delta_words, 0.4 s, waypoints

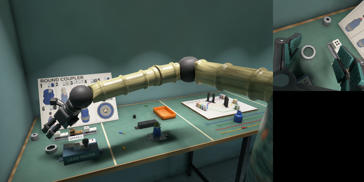R -359 381 687, -65 71 28, 39 -1 92, 77. Camera 496, -1 31 95, 100 2 0

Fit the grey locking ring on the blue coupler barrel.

R left 38 down 40 near 8 tipaway 1 ccw 1
